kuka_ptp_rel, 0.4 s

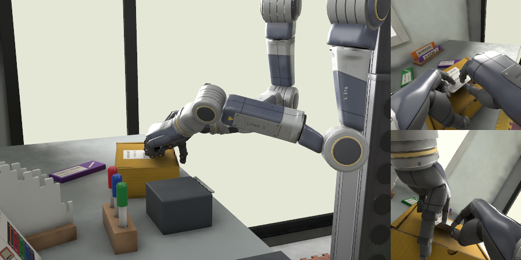R joints -56 -10 5 97 -82 -59 95, 456 -54 102, 71 -5 -70, 68 -19 70, 0, tips 15 38 124, 17 53 125, 6 44 66, -10 41 59, -21 40 54. L joints 33 10 -54 96 37 -59 -1, 451 -19 82, -9 -47 -88, -90 42 -13, 54, tips 15 0 124, 16 -94 125, 6 -44 74, -10 -40 66, -22 -39 60. Torso joints 586. Base. Camera 614 1130 444, -20 -95 -25, -98 20 0

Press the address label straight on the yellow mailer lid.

R: PTP_REL {A1 -3.94, A2 -1.00, A3 1.69, A4 1.74, A5 0.78, A6 -2.37, A7 -0.54}
R: GRIP(7.7)
R: SET_thumb({thumb_x 0.2, thumb_y -8.8, thumb_z -0.2})
R: SET_index({index_x -0.9, index_y 5.8, index_z -0.2})
R: SET_middle({middle_x 0.0, middle_y -1.5, middle_z 3.6})
R: SET_ring({ring_x 0.3, ring_y -0.8, ring_z 4.9})
R: SET_little({little_x -0.5, little_y 0.1, little_z 2.5})
L: PTP_REL {A1 0.06, A2 -0.07, A3 0.01, A4 0.15, A5 -0.04, A6 -0.09, A7 -0.02}
L: GRIP(53.6)
